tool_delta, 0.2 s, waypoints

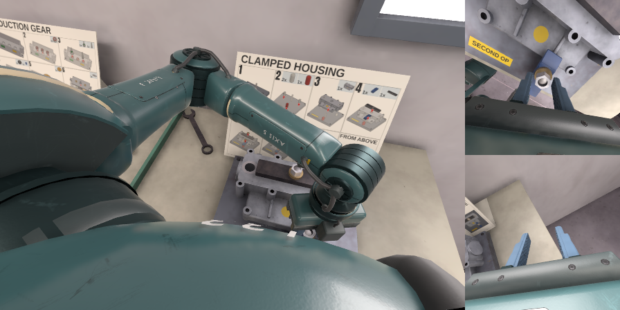R 494 366 75, 38 71 60, 84 1 -54, 47. L 154 455 161, 0 100 -1, 100 0 6, 35. Base. Head 38 52. Camera 1419, 0 79 62, 100 0 0

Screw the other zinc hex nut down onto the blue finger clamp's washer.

R500500500 L500501500500500497500 B500500500
